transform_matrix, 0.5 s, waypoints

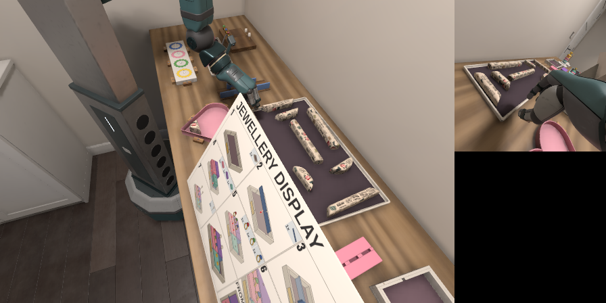R 52 -511 935, 21 -23 -95, -36 -92 14, 16, tips 15 25 124, 15 69 125, 6 43 74. Base. Camera -442 -724 1396, 51 32 -80, 50 -86 -2
matrix: 0.908 -0.363 0.210 0.052 -0.315 -0.921 -0.230 -0.511 0.277 0.143 -0.950 0.935; gripper: 0.016; thumb: 0.015 0.025 0.124; index: 0.015 0.069 0.125; middle: 0.006 0.043 0.074
base: 0.000 0.000 0.000

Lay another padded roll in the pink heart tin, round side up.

matrix: 0.626 -0.619 0.475 0.105 -0.494 -0.786 -0.372 -0.611 0.603 -0.002 -0.798 0.926; middle: 0.006 0.043 0.075
base: 0.000 0.000 -0.001
